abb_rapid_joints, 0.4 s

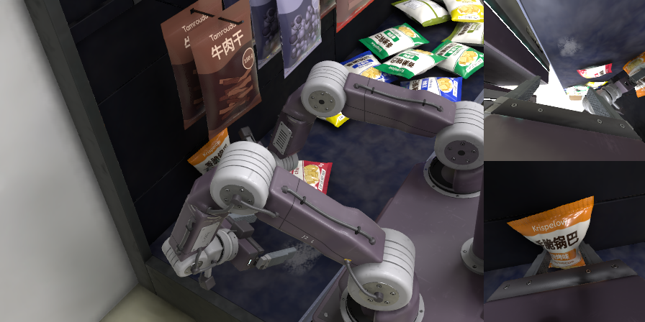R joints -16 66 93 34 -41 160, 666 -120 87, 85 -15 -50, -12 -99 10, 62. L joints 20 41 112 49 71 12, 360 98 185, -13 -81 -57, 94 -28 18, 110. Torso joints 25. Camera -233 818 1255, 49 -56 -67, -82 -55 -14
T_ROB_R: MoveAbsJ [-15.5,65.6,92.9,34.2,-41.4,159.8], vmax, fine, tool0;
T_ROB_R: g_MoveTo 62.5;
T_ROB_L: MoveAbsJ [19.9,41.1,112.1,49.2,70.6,11.8], vmax, fine, tool0;
T_ROB_L: g_MoveTo 110.0;
Set_torso [25.1];

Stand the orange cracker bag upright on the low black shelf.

T_ROB_R: MoveAbsJ [-15.4,65.9,92.8,33.7,-41.4,160.6], vmax, fine, tool0;
T_ROB_R: g_MoveTo 102.5;
